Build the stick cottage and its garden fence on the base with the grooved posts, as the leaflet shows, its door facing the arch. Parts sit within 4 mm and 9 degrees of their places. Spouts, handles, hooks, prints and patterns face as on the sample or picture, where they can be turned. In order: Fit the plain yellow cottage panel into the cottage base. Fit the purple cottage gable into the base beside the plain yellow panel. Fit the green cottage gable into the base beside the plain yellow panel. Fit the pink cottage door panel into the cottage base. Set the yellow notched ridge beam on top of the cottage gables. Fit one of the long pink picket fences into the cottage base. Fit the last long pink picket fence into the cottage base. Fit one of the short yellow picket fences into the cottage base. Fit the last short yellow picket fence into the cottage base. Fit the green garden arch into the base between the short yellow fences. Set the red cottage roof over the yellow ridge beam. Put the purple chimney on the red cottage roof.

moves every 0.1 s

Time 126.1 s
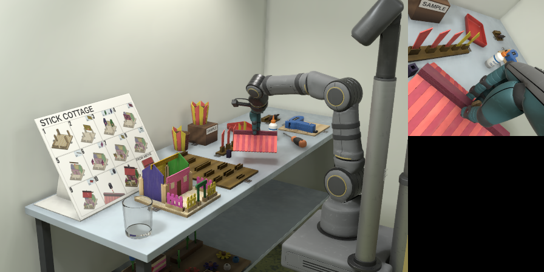C517 R542633690500600501514500599007t512529605i518547606m503549605e600581613

R453488453499479500500
R452488454499479500500
R452488455499479500500
R452487454500479500500
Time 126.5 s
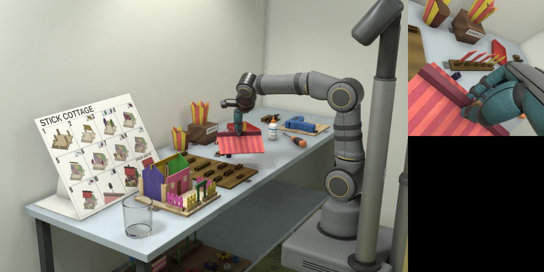C517 R526629674500600500489500599007t512529605i518547606m503549605e601581610

R452488455500479500500
R452488455500479500500
R452488455499479500500t503513496m500496498
R452488455499479500500
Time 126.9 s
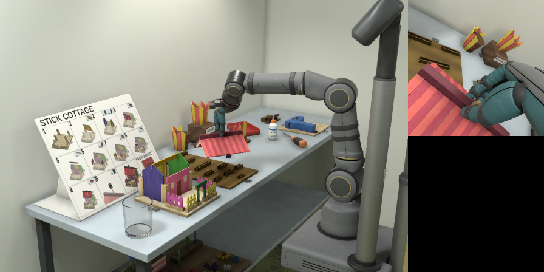C517 R510625658500600500465500594007t513529605i518547606m503549605e598581610

R452488455499479500500
R452488455500479501500
R452488454500479501500
R453488454500479501500
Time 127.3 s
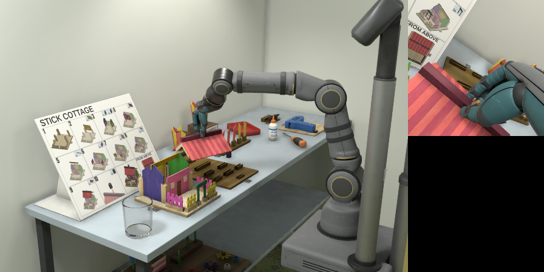C517 R494621641500600500443500582007t513529605i518547606m503549605e590583612

R453488455500479500500
R452487455500479500500
R453489456499480500500
R456495458499481501500
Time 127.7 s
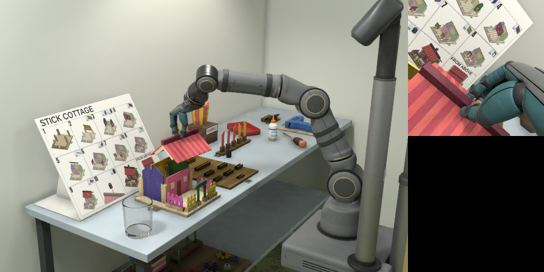C517 R479617625501600500425501566007t513529605i518547606m503549605e578587613

R461503463499483501500
R474511475500488501500
R486515488
R496512497
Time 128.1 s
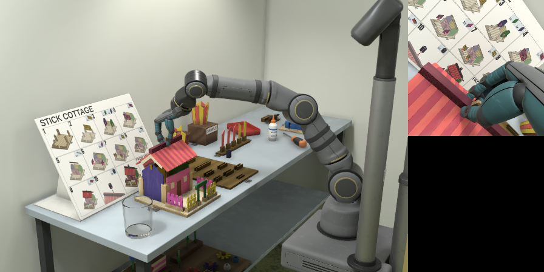C517 R470621616500600500417500555007t513529605i518547606m503549605e569592612

hold
hold
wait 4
R501499502i499490496
hold
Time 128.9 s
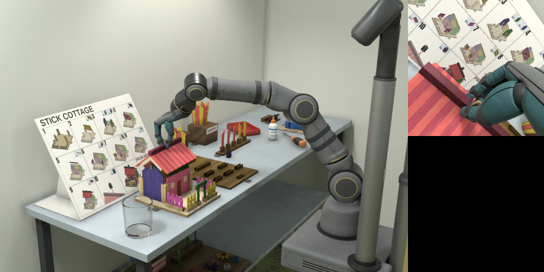C517 R470622616500600500417500555007t513529605i518547606m503549605e570592612

hold
hold
R500500501500502501500
R500501501500505502500
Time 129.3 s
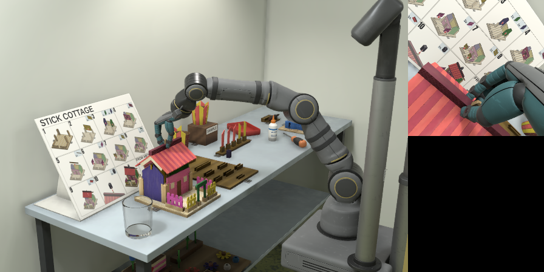C517 R470622617500600500417500556007t513529605i518547606m503549605e570592612

R500503501
R500505501
R501507501
R501509501
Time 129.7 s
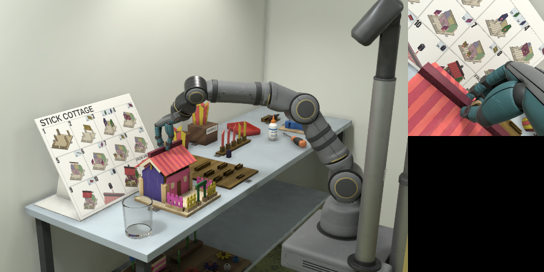C517 R470624617498600500419499559007t513529605i518547606m503549605e570592612

R501511501
R500512501
R500511501
R500508501
